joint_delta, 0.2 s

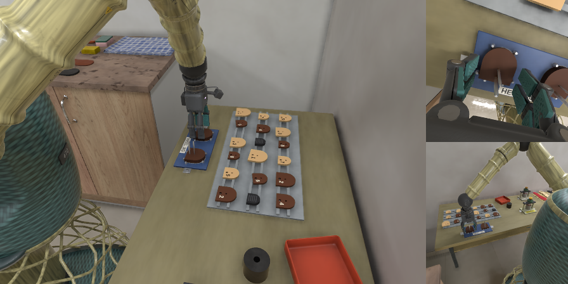R joints 130 -8 53 106 -51 -47 102, 545 233 35, 2 -2 -100, -29 -96 1, 69. Torso joints 528. Base. Camera 535 -573 591, 5 79 -61, 99 -10 -4

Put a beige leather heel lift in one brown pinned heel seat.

R516517521499515472489501 B500500500
